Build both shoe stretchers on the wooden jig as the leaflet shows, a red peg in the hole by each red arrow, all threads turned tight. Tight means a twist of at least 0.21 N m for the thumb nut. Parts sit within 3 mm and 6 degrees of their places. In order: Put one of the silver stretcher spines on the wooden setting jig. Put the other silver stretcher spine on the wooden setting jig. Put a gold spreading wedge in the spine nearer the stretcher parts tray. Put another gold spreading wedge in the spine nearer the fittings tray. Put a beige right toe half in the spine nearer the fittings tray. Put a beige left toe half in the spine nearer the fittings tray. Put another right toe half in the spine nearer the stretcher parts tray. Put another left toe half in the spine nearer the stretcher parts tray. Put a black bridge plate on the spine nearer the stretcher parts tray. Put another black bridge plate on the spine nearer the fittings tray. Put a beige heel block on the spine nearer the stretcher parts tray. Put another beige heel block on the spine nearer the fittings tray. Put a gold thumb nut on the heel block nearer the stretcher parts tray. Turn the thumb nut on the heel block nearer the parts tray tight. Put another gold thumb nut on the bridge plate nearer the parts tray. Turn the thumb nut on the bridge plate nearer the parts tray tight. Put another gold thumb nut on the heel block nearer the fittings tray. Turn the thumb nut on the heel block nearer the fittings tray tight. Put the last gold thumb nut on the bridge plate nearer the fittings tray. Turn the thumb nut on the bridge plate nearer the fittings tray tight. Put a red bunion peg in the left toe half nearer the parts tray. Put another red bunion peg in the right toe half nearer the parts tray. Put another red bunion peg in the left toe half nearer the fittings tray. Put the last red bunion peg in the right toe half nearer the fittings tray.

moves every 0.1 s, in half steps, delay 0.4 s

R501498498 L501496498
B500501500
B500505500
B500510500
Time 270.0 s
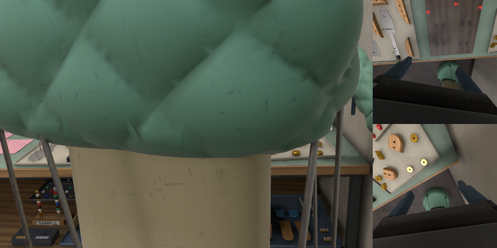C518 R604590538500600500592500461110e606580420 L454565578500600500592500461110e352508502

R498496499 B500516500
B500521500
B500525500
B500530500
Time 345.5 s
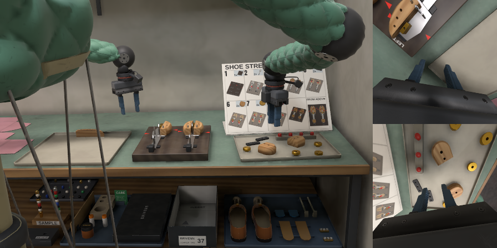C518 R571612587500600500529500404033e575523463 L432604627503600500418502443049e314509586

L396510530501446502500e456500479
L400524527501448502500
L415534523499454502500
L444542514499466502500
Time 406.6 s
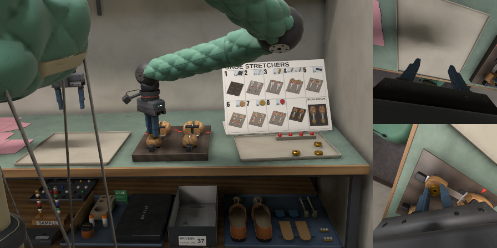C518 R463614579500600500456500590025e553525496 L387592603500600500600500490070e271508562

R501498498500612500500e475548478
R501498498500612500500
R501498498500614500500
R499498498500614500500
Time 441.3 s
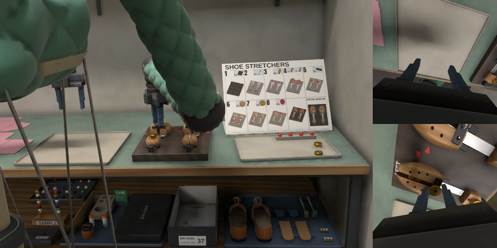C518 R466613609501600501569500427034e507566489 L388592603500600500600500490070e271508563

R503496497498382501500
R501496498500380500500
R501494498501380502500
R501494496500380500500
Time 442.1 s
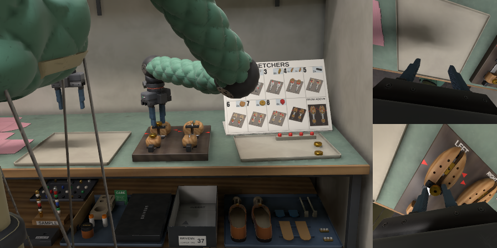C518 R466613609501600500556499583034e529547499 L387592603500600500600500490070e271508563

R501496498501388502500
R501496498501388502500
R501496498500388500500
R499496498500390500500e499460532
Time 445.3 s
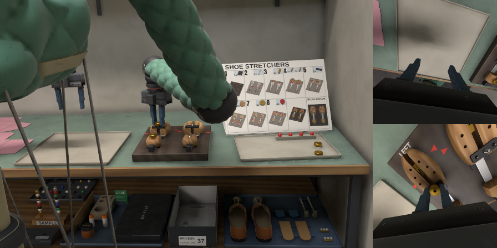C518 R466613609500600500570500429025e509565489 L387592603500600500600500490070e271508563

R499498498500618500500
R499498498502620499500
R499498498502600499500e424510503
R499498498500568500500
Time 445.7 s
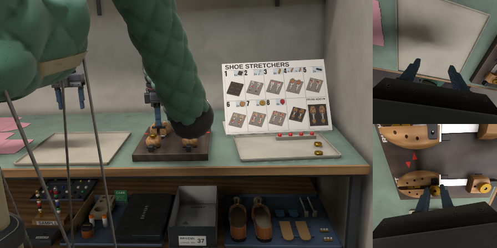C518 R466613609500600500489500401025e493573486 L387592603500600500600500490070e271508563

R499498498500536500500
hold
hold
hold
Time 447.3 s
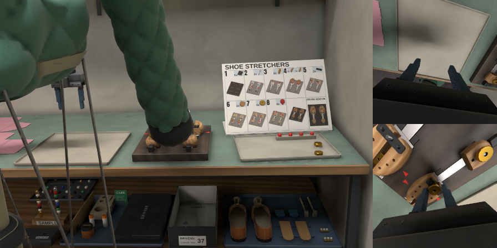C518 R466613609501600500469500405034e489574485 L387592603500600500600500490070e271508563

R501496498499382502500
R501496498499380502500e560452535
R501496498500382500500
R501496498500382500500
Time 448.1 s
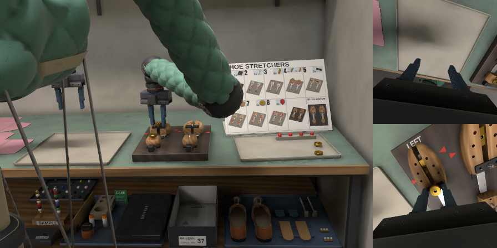C518 R466613609501600501600499491034e518558493 L387592603500600500600500490070e271508563

R501496498500384500500
R501496496500380500500
R501494498500382500500
R501496498500384500500
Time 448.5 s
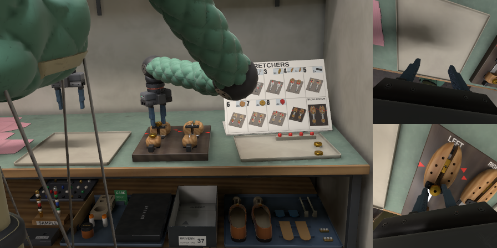C518 R466613609500600500570500571034e528548498 L387592603500600500600500490070e271508563

R501496498498380501500
R501496498498382501500
R501496498501384502500e508456533
R501496498501388502500
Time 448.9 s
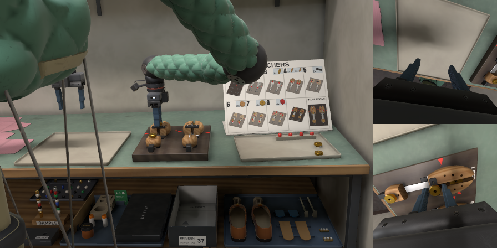C518 R466613609501600500489500599034e534539503 L387592603500600500600500490070e271508563

R499494498500392500500
R499496496500414500500
R501496498500444500466
R501498498500472500500
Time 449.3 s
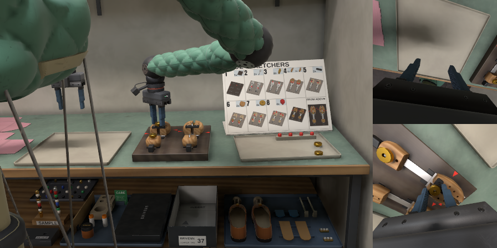C518 R466613609500600500417500555034e538529508 L387592603500600500600500490070e271508563

hold
hold
R499496498501504502500
R499496498501538502500
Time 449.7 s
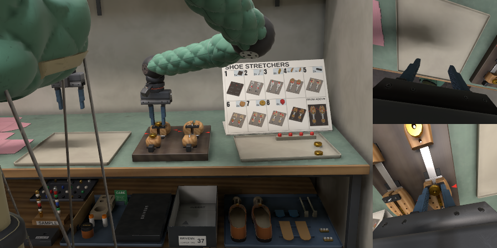C518 R466613609501600500401501511025e539525510 L387592603500600500600500490070e271508562

R499496498500584500500
R499498498500608500500
R499498498502614501500
R499498498502614501500e474538489
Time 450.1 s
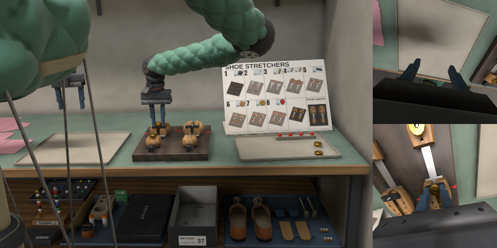C518 R466613609500600500402500522025e539526510 L387592603500600500600500490070e271508562

R499498498500616500500
R499498498501616502500
R499498498502616501500
R501498498502620499500
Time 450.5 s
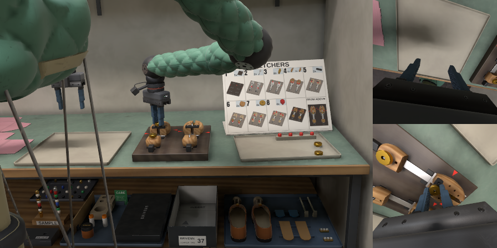C518 R466613609500600500450500586025e536534506 L387592603500600500600500490070e271508562

R501498498500620500500
R499498498502620499500e459540489
R499498498502618499500
R499498498501618502500
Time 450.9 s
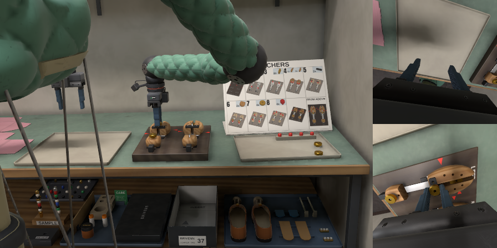C518 R466613609500600500534500594025e531543501 L387592603500600500600500490070e271508562

R501498498501618502500
R499498498502616499500
R499498498502620499500
R499498498500618500500e439536491
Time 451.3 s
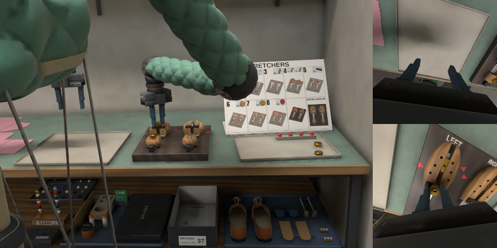C518 R466613609500600500595500531025e524553496 L387592603500600500600500490070e271508563

R501498498500618500500
R499498498502620499500
R499498498502618499500
R499498498500616500500e424528495
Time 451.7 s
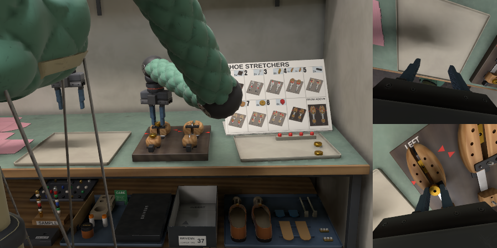C518 R466613609500600500584500446025e513563491 L387592603500600500600500490070e271508563

R499498498502616499500
R499498498502618499500
R499498498502618501500e413516500
R499498498502598501500
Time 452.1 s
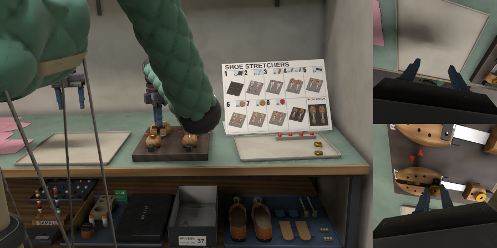C518 R466613609500600500510500401025e498571487 L387592603500600500600500490070e271508563

R499498498502566499500
R499498498500536500500
hold
hold
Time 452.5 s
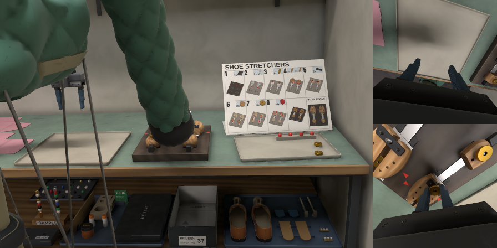C518 R466613609500600500433500426025e481576484 L387592603500600500600500490070e271508563

hold
R501498498500500500510
R501498498500500500509
hold
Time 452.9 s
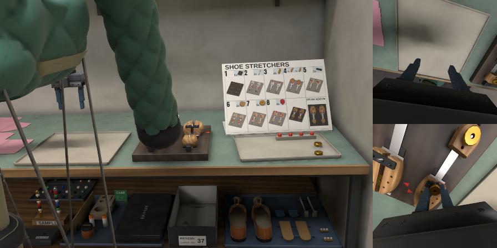C518 R466613609500600500422500438025e476577484 L388592603500600500600500490070e271508563

hold
R499496498502472499500e525490514
R499496498502426499500
R503496497500394500500
R503496497499382502500e585468527
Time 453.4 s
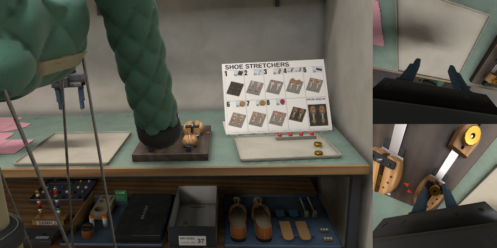C518 R466613609500600500422500438035e476577484 L387592603500600500600500490070e271508563

R503496497499380502500
R503496497500380500500
R499496498500382500500
R499496498499382502500e566454533
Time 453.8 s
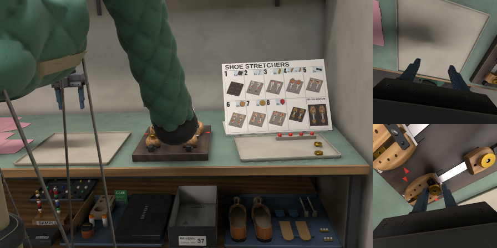C518 R465613609501600500479500402034e492573485 L387592603500600500600500490070e271508563

R501496498499378502500
R503496497498382501500
R503496497500380500500
R501496498501380502500
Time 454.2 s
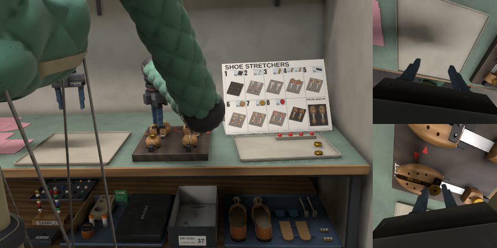C518 R465613609501600500564500423034e508566489 L387592603500600500600500490070e271508563

R501496498499384502500
R501494498498384501500e534448538
R501496498500382500500
R501496498500380500500
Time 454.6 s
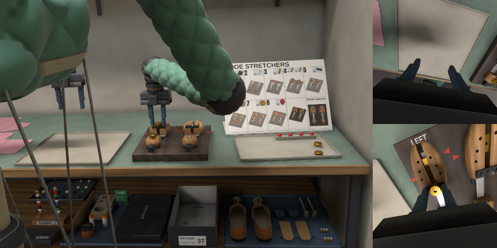C518 R466613609501600501600499503034e520556494 L387592603500600500600500490070e271508563

R501496498500382500500
R501494498500382500500
R499496496498384501500
R501496498498386501500
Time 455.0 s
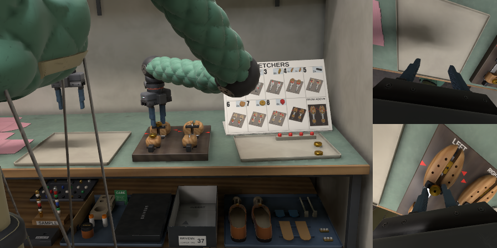C518 R466613609501600500562499579034e529546499 L387592603500600500600500490070e271508563

R501496498501388502500e511456532
R501496498501388502500
R501496498500386500500
R501496498500390500500
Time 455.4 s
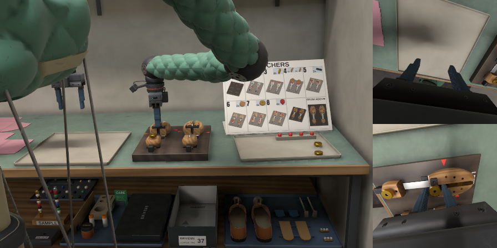C518 R466613609501600500478500598034e534537504 L387592603500600500600500490070e271508563

R501494498500398500500
R501494498500424500500
R499496496500454500466
hold
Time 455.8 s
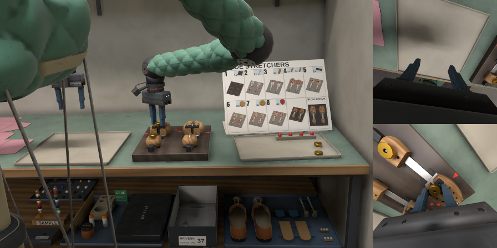C518 R466613609500600500413500549034e538528509 L387592603500600500600500490070e271508563

R501498498500496500500
hold
R501498498500514500500
R501500498500556500500
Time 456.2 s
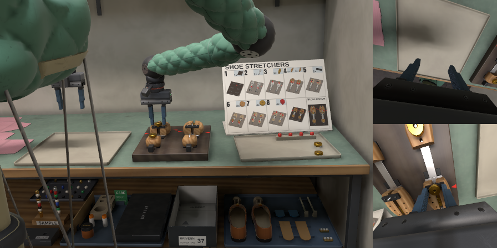C518 R466613609500600500401500511025e539525510 L387592603500600500600500490070e271508562

R501500498500596500500
R501500498500610500500e475536493
R499500498500616500500
R499500498500616500500
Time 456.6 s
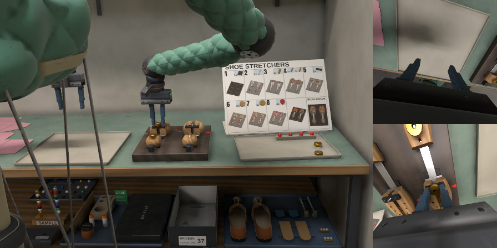C518 R466613609500600500404500529025e539527509 L387592603500600500600500490070e271508562

R499500498500614500500
R499500498500614500500
R499500498501618502500e466540489
R499500498501620502500
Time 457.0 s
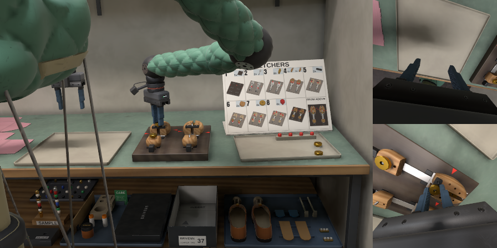C518 R466613609500600500458500591025e536535505 L387592603500600500600500490070e271508563

R499500498500622500500
R499500498500622500500
R499500498501618502500
R499500498502618501500
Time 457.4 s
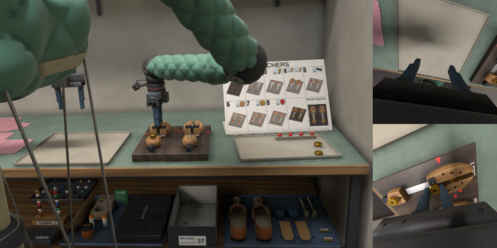C518 R466613609500600500542500591025e531543501 L387592603500600500600500490070e271508563

R499500498502620499500e447542488
R499500498500622500500
R499500498501620502500
R499500498502620501500
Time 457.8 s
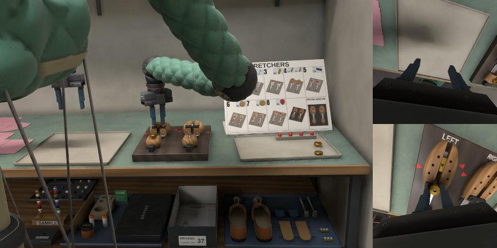C518 R466613609500600500597500525025e523553496 L387592603500600500600500490070e271508563

R499500498502620499500e433536490
R499500498501618502500
R499500498501622502500
R499500498500622500500e419530494
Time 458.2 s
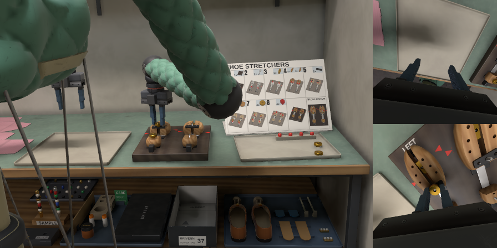C518 R466613609500600500579500439025e512563490 L387592603500600500600500490070e271508563

R499500498502620499500
R499500498502622499500
R499500498500618500500e413516500
R499500498501586502500
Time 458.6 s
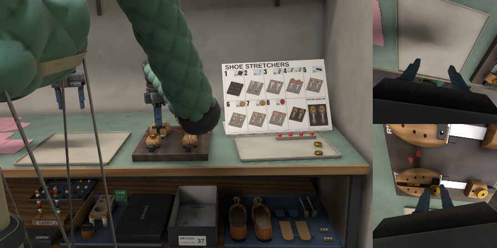C518 R466613609500600500503500400025e497571487 L387592603500600500600500490070e271508563

R499500498502554501500
R501500498500528500500
hold
hold
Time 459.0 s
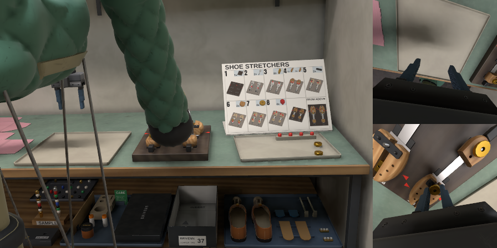C518 R466613609500600500430500428025e481576484 L387592603500600500600500490070e271508563

R501500498500500500510
R499500498500500500509
hold
hold
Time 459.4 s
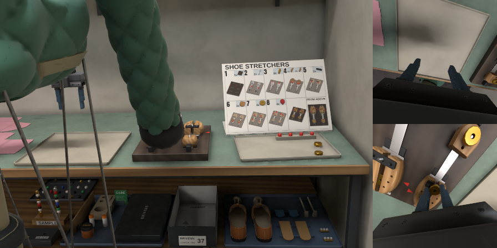C518 R466613609500600500422500437025e478577484 L387592603500600500600500490070e271508563

R501496498502496499500
R501496496502460499500
R501496496500416500500e564478519
R503496497500394500500
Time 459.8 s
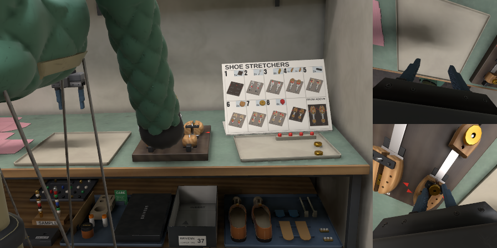C518 R466613609500600500422500437034e478577484 L387592603500600500600500490070e271508563

R506496498499390502500
R503498497499388502500e573466529
R502496499500390500500
R501496498500388500500
